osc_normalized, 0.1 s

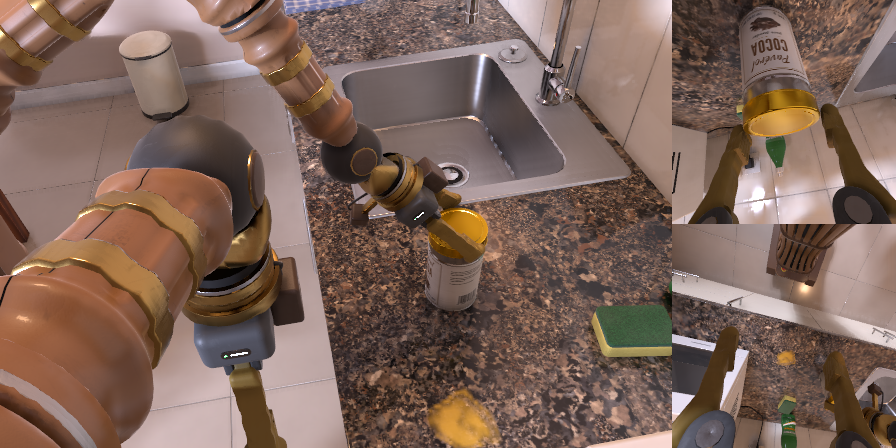R 363 -34 303, 0 0 -100, 0 100 0, 100. L 628 240 148, 68 1 -73, -1 100 1, 83. Camera 418 -280 710, 6 70 -71, 99 -15 -7

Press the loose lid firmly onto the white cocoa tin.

[0.000, 0.000, 0.000, 0.000, 0.000, 0.000, -1.00, 0.007, 0.000, -0.009, 0.008, 0.035, 0.001, -0.48]
